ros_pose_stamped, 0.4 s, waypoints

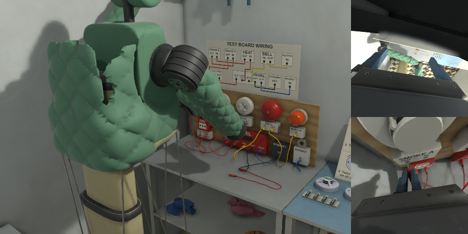R 762 283 184, 58 0 -81, 0 -100 0, 11. L 882 37 812, 0 0 -100, 0 -100 0, 110. Camera -861 -1030 921, 70 63 -34, 65 -76 -6
right_pose: {position: {x: 0.7615, y: 0.2825, z: 0.1841}, orientation: {x: 0.952, y: -0.001, z: 0.306, w: 0.001}}
right_gripper: {position: 0.0106}
left_pose: {position: {x: 0.8824, y: 0.0373, z: 0.8123}, orientation: {x: -1.000, y: 0.000, z: 0.001, w: 0.000}}
left_gripper: {position: 0.1100}

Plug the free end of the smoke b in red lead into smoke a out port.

right_pose: {position: {x: 0.7801, y: 0.2823, z: 0.1844}, orientation: {x: 0.952, y: -0.001, z: 0.306, w: 0.001}}
right_gripper: {position: 0.0000}
left_pose: {position: {x: 0.8817, y: 0.0374, z: 0.8127}, orientation: {x: -1.000, y: 0.000, z: 0.001, w: 0.000}}
